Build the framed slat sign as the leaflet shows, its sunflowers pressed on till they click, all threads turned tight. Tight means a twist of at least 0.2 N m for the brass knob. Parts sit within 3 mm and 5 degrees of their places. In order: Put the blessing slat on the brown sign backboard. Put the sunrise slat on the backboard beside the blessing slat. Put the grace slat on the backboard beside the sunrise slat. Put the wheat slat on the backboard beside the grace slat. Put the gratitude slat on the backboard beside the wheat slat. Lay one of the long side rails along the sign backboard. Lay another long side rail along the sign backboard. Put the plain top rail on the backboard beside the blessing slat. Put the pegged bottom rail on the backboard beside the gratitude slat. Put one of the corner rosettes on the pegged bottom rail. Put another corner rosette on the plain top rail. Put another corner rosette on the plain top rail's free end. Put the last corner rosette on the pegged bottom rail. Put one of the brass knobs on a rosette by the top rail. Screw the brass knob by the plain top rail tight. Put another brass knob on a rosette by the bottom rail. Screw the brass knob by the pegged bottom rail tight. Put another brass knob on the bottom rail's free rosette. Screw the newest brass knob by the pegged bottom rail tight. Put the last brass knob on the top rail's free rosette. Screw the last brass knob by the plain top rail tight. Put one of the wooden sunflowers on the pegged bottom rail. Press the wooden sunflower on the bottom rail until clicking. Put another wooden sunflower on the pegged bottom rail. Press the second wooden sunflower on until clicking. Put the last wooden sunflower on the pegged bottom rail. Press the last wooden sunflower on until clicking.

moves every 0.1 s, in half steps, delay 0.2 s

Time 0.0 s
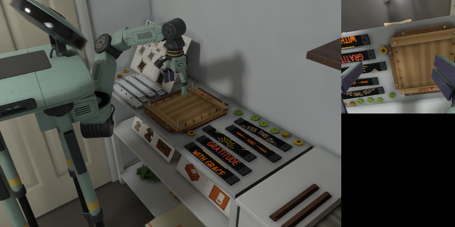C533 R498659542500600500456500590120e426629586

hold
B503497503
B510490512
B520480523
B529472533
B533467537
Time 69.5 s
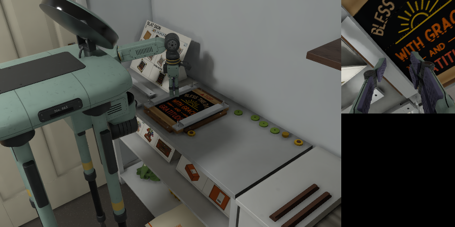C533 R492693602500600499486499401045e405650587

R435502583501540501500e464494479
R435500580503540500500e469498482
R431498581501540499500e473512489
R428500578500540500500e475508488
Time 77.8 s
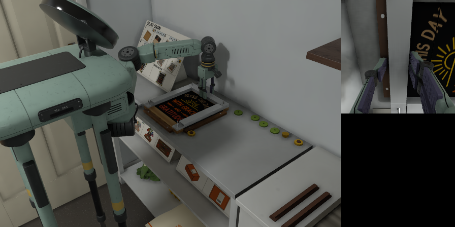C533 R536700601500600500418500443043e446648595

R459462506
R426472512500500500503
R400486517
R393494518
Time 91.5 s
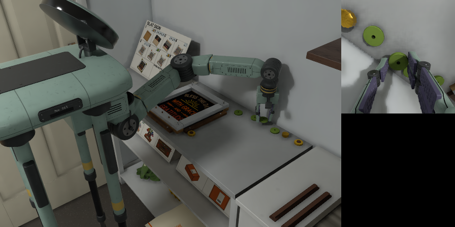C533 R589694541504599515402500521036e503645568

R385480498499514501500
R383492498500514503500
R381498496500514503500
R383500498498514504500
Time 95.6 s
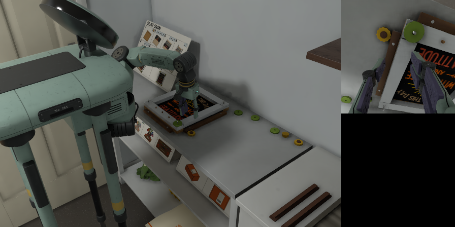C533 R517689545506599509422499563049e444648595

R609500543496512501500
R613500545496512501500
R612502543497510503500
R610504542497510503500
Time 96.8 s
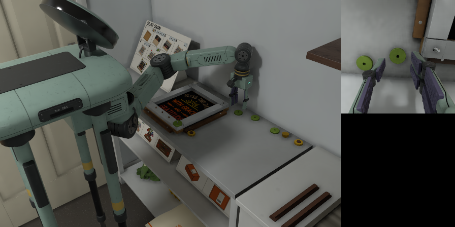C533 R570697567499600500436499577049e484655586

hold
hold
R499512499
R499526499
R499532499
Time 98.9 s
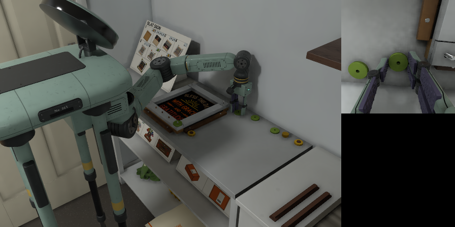C533 R569705567500600500436500577036e483659588

R500500500
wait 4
R500478500
R497454503
R485430517e486458497
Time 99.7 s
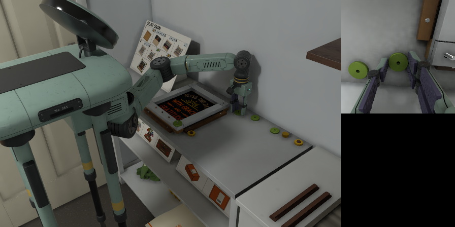C533 R569705567500600500436500577037e483659588

R471428536e469438499
R453436558e447442508
R441454572
R435478580
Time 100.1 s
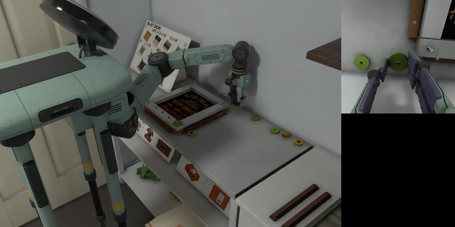C533 R565691572500600500436500577037e477648588

R432490583
R431496584
R431498584
R432500583
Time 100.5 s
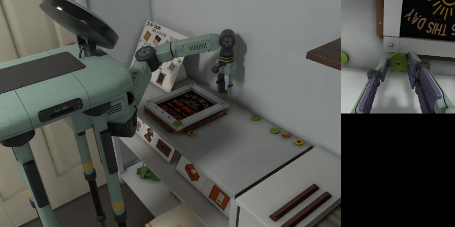C533 R551686588500600500436501577037e462648592

R432502583
R432502583
R431502584
R435504580
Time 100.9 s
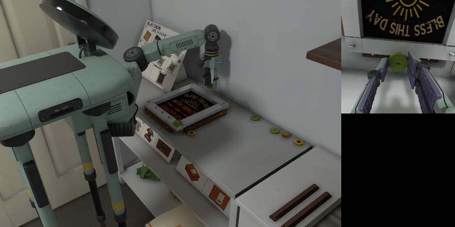C533 R537686605500600500436501577037e449650595

R440508573
R453516558
R463520543
R481516523
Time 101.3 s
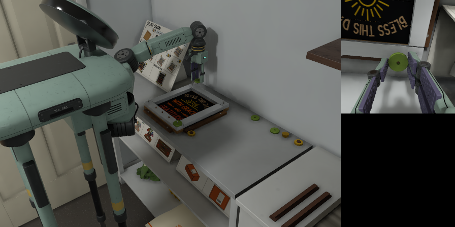C533 R523688621500600499436501577037e439652596

hold
hold
hold
hold
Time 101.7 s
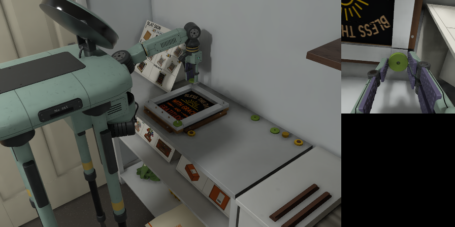C533 R520690625500600500436500577037e438653596

R497506500
R497514500
R497518500
R500518500
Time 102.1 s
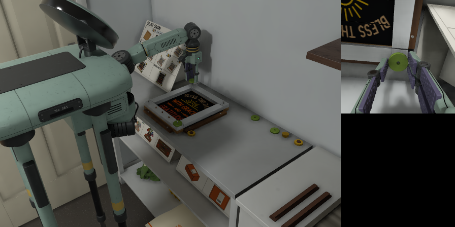C533 R519691625500600500436500577037e437654596

R500518500
R500520500
R500512500
hold
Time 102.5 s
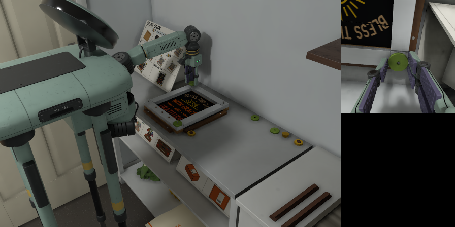C533 R519695625500600500436500577037e436656597

hold
R500500500500500500510
R500500500500500500507
hold
hold
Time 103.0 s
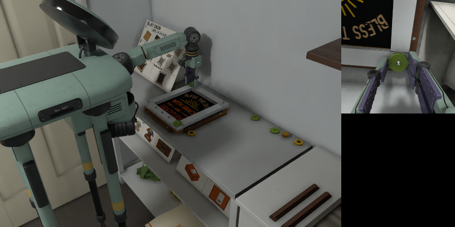C533 R519696625500600500436500577039e436656597

R500496500
R503480494500498500500
R508464485500496500505
R524462455500492500500
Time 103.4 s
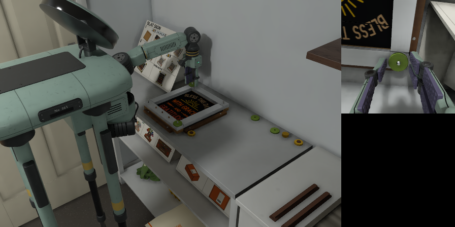C533 R519695625500600500436500577044e436655596

R541474426501488499500
R554488408501486499500
R554496406500486497500
R554500405500486497500
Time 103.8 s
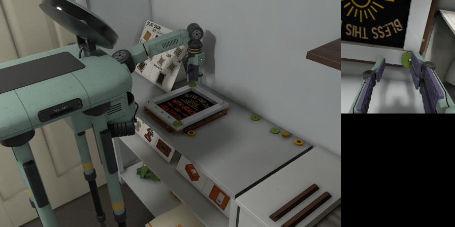C533 R526689614501600501431500572049e441651596

R555500407500486497500
R560500409501486499500
R562500409501486499500
R565500409500486497500
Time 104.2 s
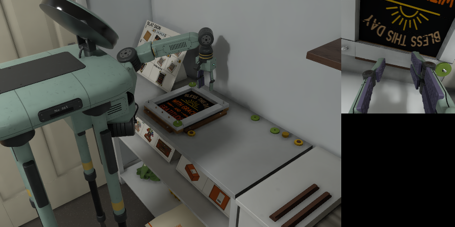C533 R537688595502600502424501565049e450649595

R565500412500484497500
R568500412502484496500
R569500413502486496500
R569500419501486499500
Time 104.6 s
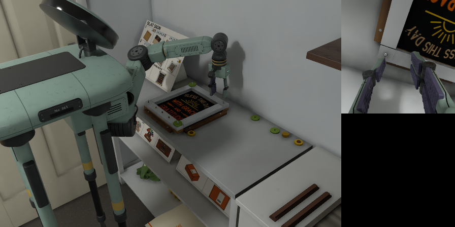C533 R551689577503600503417501556049e465646591

R572500419501486499500
R576500418502486496500
R576500420502486496500
R579498423502486496500
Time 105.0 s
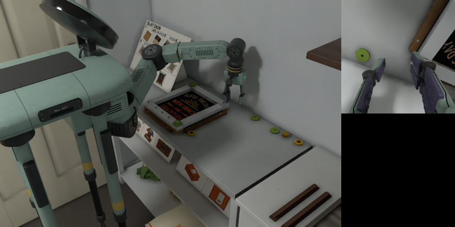C533 R566689560503600505412501547049e482643583

R582500423503486497500
R582502426503486497500
R580504430503486497500
R577514436502486496500
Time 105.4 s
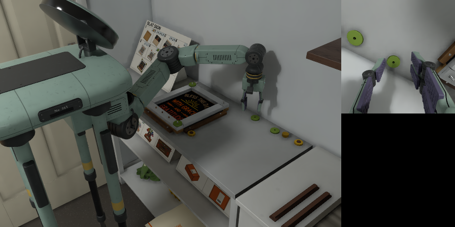C533 R583689544504600507407501538049e500643570

R570526443502486496500
R549540459503488497500
R528544477501492499500
R513532493
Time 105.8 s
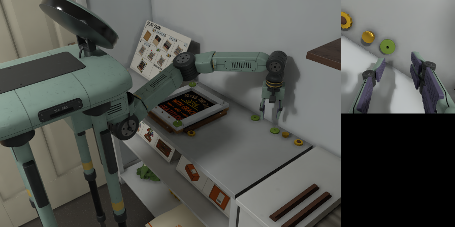C533 R598692531504600508404502528049e513646557

R504512499
hold
hold
R501512499
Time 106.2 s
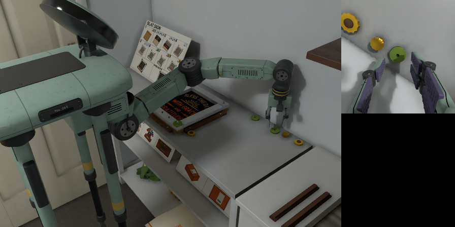C533 R601697530504599509403502526049e514648556

R503526497
R502532496
R501528499
R500520500
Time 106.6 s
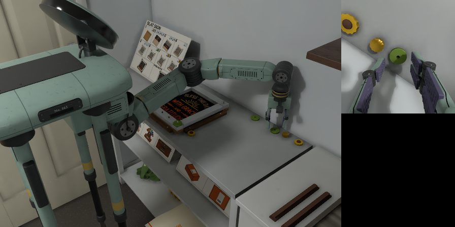C533 R601701529504600509403502526049e515650557

R500516500
R500510500
hold
hold
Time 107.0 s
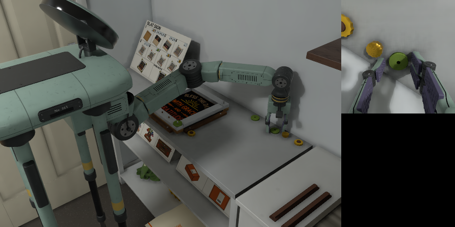C533 R601705529505599509403502526049e515652557

R500500500500500500484
hold
hold
R500500500
hold
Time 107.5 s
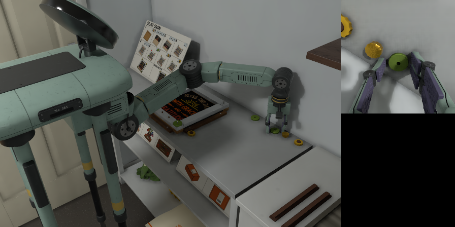C533 R601705529505599509403502526041e515652557

R500500500501500499492
hold
R500500500500500500500
R500500500500500500504
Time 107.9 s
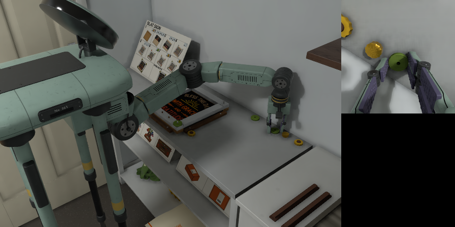C533 R601705529505599510403502526037e514651557

hold
R500500500500500500500
hold
hold
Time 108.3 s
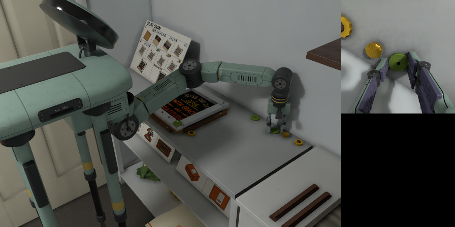C533 R601705529505599510404502526037e514651557

hold
hold
R499478501500502500500
R496452504500504500500
R481430518500510500500
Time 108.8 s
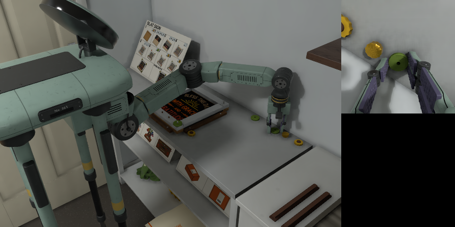C533 R601704529505599509404502526037e514651557

R465426536500514500500
R446440556500516500500
R434460570499518501500
R425480578500518503500
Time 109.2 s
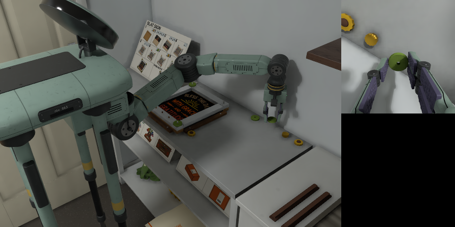C533 R594690535506599509406503535037e507644563

R422492581500518503500
R422498578500518503500
R422500581499518501500
R422502581499518501500
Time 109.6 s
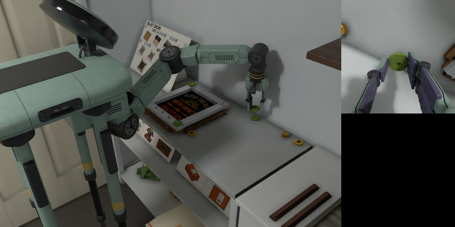C533 R578687551507599508412503547037e490642577

R424502580500518503500e412500547
R425506575500518503500
R433508569501516501500
R443516559500514500500
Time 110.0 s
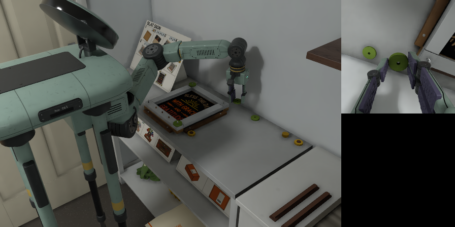C533 R562687567508599507418502558037e472643587

R458518543499512501500
R477514525
R493506507501502501500
R500502500
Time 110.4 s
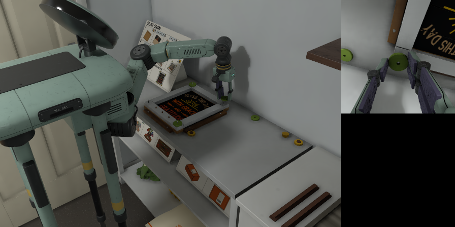C533 R553690576509599506424503564037e461646592

hold
R500502500
R499508499
R499514499
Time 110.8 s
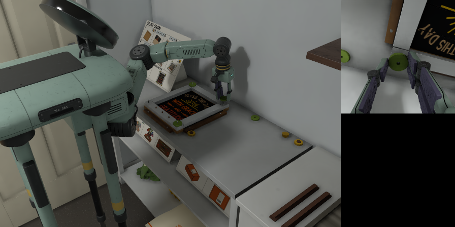C533 R553691576508599507423502564037e461646592

R500518500
R500518500
R500518500
R500518500
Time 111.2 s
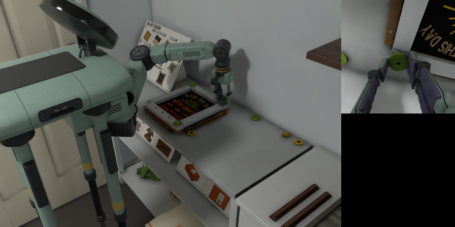C533 R553694576508599507423502564037e461647592

hold
hold
hold
R500502500500500500510
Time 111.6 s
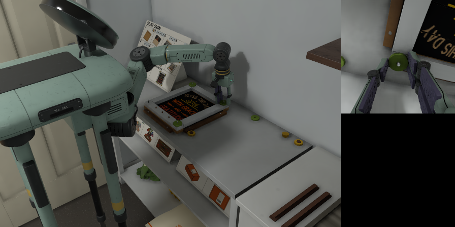C533 R553696576508599507423502564037e461648593

R500502500500500500507
hold
R500500500
R499498499
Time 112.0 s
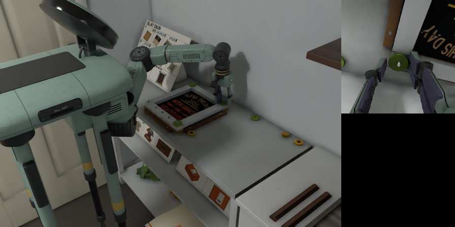C533 R553696576508599507423502564044e461648593

R500480492500502500500
R503464480500504500505
R513470449501510499500
R531490422504516499500
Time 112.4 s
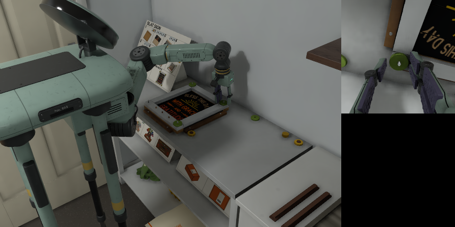C533 R553693574508599506424502565044e461647592

R562508420504520499500
R590514441504518499500
R609516458503518497500
R609516467503518497500
